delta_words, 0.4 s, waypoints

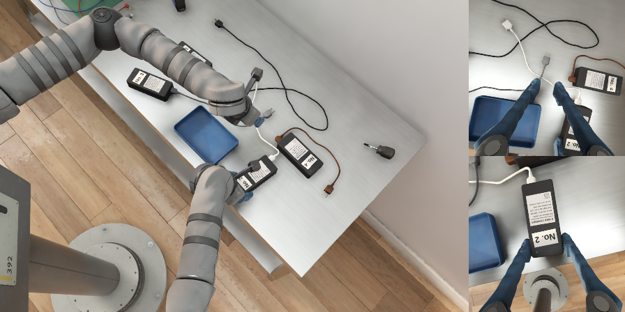R 41 1037 316, 29 92 26, 61 3 -79, 59. L 80 958 500, 31 91 28, 72 -3 -70, 27. Camera 1063, 2 93 37, 100 -3 0

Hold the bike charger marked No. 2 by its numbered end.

R right 3 away 2 cw 19 close 10 L left 15 up 27 away 32 tipaway 11 cw 11 tipright 10
